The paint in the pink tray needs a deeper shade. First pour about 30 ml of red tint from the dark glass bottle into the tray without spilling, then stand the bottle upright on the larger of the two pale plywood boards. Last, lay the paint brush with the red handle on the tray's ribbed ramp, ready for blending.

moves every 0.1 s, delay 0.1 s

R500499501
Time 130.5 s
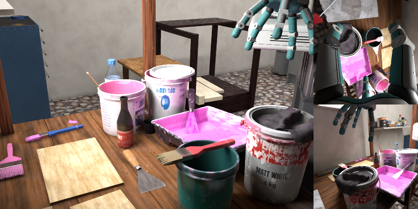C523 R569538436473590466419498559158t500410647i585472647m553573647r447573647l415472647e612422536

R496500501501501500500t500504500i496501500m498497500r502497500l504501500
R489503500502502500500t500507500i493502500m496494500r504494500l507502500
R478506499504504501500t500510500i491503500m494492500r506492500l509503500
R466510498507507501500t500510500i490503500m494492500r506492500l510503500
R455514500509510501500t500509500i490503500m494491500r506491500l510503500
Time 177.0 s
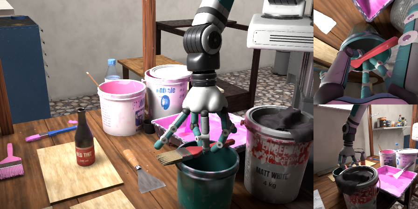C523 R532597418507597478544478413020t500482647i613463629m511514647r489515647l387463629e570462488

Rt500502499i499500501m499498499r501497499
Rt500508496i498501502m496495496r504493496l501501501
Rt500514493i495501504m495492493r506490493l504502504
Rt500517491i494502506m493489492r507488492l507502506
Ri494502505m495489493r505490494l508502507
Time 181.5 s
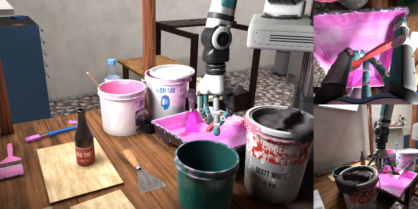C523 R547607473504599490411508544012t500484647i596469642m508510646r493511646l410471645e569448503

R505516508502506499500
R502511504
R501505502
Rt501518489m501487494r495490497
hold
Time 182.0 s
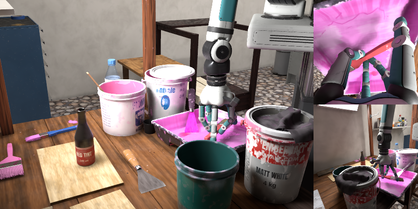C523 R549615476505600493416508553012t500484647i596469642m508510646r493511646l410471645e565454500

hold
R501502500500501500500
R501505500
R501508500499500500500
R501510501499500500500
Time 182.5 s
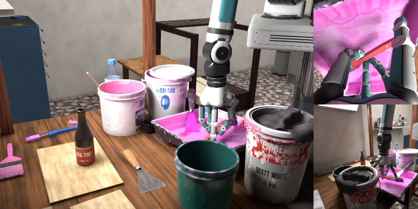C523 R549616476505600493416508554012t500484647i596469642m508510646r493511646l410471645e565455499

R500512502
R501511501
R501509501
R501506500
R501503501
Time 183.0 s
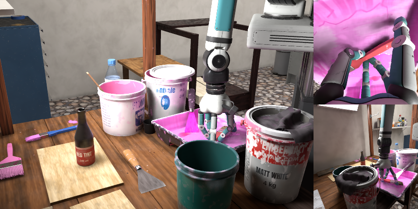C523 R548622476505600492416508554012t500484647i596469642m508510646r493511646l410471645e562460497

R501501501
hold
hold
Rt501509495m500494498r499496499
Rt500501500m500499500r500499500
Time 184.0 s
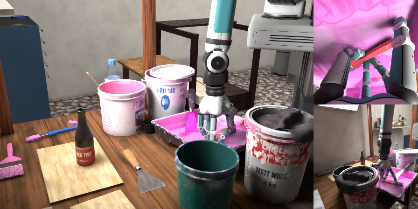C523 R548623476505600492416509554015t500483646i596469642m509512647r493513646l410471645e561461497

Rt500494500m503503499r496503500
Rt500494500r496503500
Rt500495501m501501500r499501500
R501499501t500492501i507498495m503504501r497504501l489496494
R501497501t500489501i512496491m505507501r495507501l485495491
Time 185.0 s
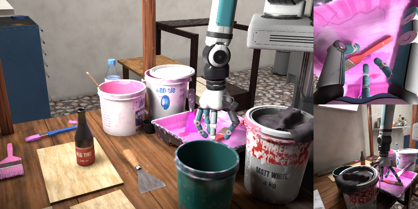C523 R548616476504600491416508554051t500463647i610464631m519526647r482526646l392465634e564455499

R500444501498501507500t500493500m505507500r495507500
R501443501496501509500t500490500m506509500r493509500
R503448502495501509500t500489500m507509500r493510500
R503459502496501508500t500489500m507510500r493510500
R502472502497501506500t500489500m507510500r493510500
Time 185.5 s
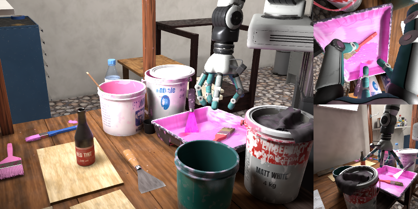C523 R548589476492599486416501555069t500456647i612463629m525534646r475534647l388464629e583434515

R501484502498500503500t500489500m507510500r493510500
Rt500488500m507510500r493510500
Rt500488500m507510500r493510500
Rt500489500m507510500r493509500
R501499501
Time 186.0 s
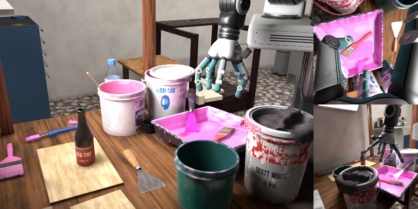C523 R548581476487598483417498555105t500438647i612463629m535548647r465549647l388464629e589429521

Rt500497500m503504500
hold
hold
hold
hold
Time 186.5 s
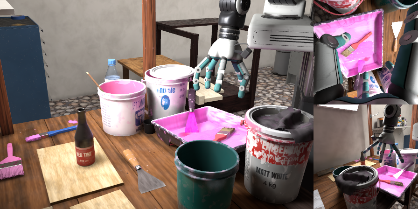C523 R549581476487598483417498555119t500432647i612463629m540555647r461554647l388464629e590429521

hold
hold
hold
hold
hold
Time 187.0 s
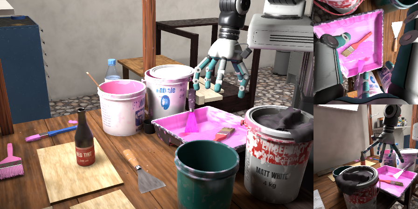C523 R549581476487598483417498555119t500432647i612463629m540555647r460554647l388464629e590429521

hold
hold
hold
hold
hold
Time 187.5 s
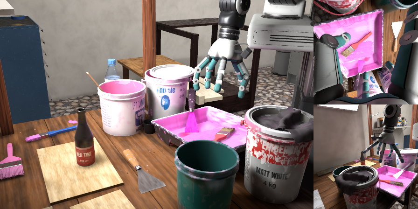C523 R549581476487598483417498555119t500432647i612463629m540555647r460554647l388464629e590429521

done
